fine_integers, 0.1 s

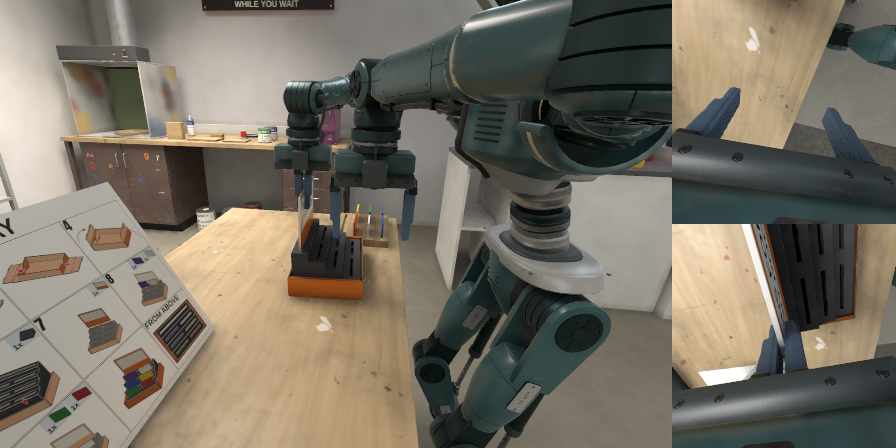R 472 20 186, 1 1 -100, -100 2 -1, 5. L 340 217 206, -1 0 -100, -100 2 1, 94. Base. Camera 372 702 399, 4 -93 -36, -100 -5 2
47245,1975,18589,-21894,22320,10,457,34020,21702,20610,22002,-22383,-114,9446,0,0,0

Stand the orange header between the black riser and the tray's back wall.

47247,1971,17891,-21949,22381,41,471,34108,21728,20570,21993,-22375,-127,9446,6,8,1
